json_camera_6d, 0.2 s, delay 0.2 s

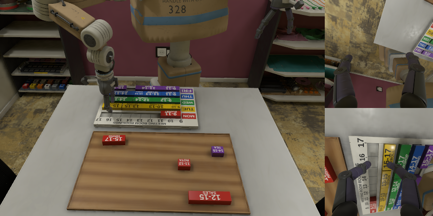R -201 -13 973, -1 68 73, 2 -73 68, 37, tips 0 -27 146, 0 27 146. L 428 -289 949, 0 78 63, -94 21 -26, 126, tips 0 75 146, 0 -74 147. Base. Camera 661, 0 -78 -63
{"right": {"position": [-0.201, -0.013, 0.973], "rotation": [-1.000, -0.022, 0.009, 0.022, -0.734, 0.679], "gripper": 0.037, "thumb": [0.000, -0.027, 0.146], "index": [0.000, 0.027, 0.146]}, "left": {"position": [0.428, -0.289, 0.949], "rotation": [0.335, 0.594, -0.731, -0.942, 0.208, -0.263], "gripper": 0.126, "thumb": [0.000, 0.075, 0.146], "index": [0.000, -0.074, 0.147]}, "base": [0.000, 0.000, 0.000]}

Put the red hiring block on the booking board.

{"right": {"position": [-0.182, 0.045, 0.896], "rotation": [-1.000, 0.005, -0.018, -0.017, -0.666, 0.745], "gripper": 0.038, "thumb": [0.000, -0.027, 0.146], "index": [0.000, 0.027, 0.146]}, "left": {"position": [0.428, -0.289, 0.949], "rotation": [0.335, 0.595, -0.730, -0.942, 0.208, -0.263], "gripper": 0.126, "thumb": [0.000, 0.075, 0.146], "index": [0.000, -0.074, 0.147]}, "base": [0.000, 0.000, -0.001]}
